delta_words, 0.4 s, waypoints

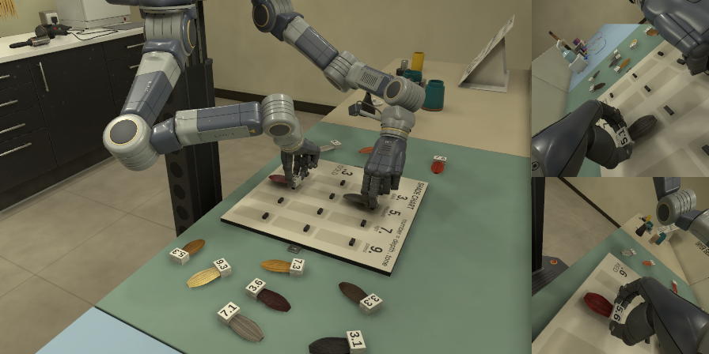R 64 482 881, 0 100 4, 50 -3 87, 27, tips 15 26 124, 24 68 125, 6 68 125, -10 42 56, -22 42 51. L 237 482 783, 3 100 -1, 51 -1 86, 27, tips 15 -25 124, 23 -67 125, 6 -66 126, -10 -43 56, -22 -41 51. Base. Camera 524, -1 48 88, 100 2 0

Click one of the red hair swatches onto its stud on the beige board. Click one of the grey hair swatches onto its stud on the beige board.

R down 10 tipaway 0 open 8t500496500i500505500m500505500r500501500l501499500 L down 10 tipaway 0 open 8t500505500i500495500m500495500r500500500l500500500 B500500500
